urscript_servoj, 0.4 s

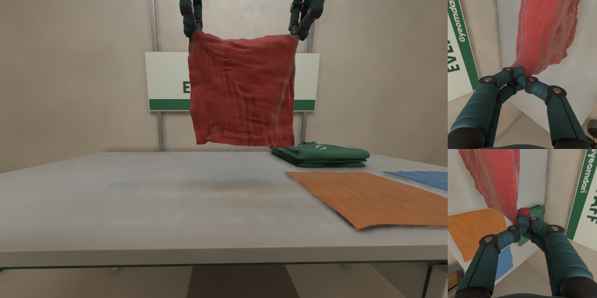R joints 136 73 -63 109 85 -96 66, 548 -166 1162, 64 0 -77, 77 0 64, 0, tips 0 1 141, 12 -1 143, -12 2 144. L joints 141 57 -66 103 -97 100 -104, 544 68 1165, 65 0 -76, -76 0 -65, 0, tips 0 -1 141, 12 -3 146, -12 3 142. Torso joints 376. Base. Head 0 9. Camera 187 0 958, 99 0 -15, 0 -100 0
servoj([2.3754, 1.2722, -1.1057, 1.9060, 1.4913, -1.6832, 1.1589]) # right
rq_move(255) # right
set_thumb([0.000, 0.001, 0.141]) # right
set_index([0.012, -0.001, 0.143]) # right
set_middle([-0.012, 0.002, 0.144]) # right
servoj([2.4553, 0.9889, -1.1467, 1.7999, -1.6992, 1.7409, -1.8137]) # left
rq_move(255) # left
set_thumb([0.000, -0.001, 0.141]) # left
set_index([0.012, -0.003, 0.146]) # left
set_middle([-0.012, 0.003, 0.142]) # left
set_torso([0.376])
set_base([0.000, 0.000, 0.0000])
set_head([-0.0004, 0.1496])

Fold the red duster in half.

servoj([2.3743, 1.2733, -1.1056, 1.9055, 1.4913, -1.6823, 1.1576]) # right
set_thumb([0.000, 0.017, 0.131]) # right
set_index([0.012, -0.013, 0.137]) # right
set_middle([-0.012, -0.013, 0.136]) # right
servoj([2.4554, 0.9871, -1.1473, 1.7978, -1.6997, 1.7411, -1.8143]) # left
set_thumb([0.000, -0.014, 0.131]) # left
set_index([0.012, 0.014, 0.136]) # left
set_middle([-0.012, 0.012, 0.137]) # left
set_base([-0.010, 0.028, 0.0001])
set_head([-0.0027, 0.1504])
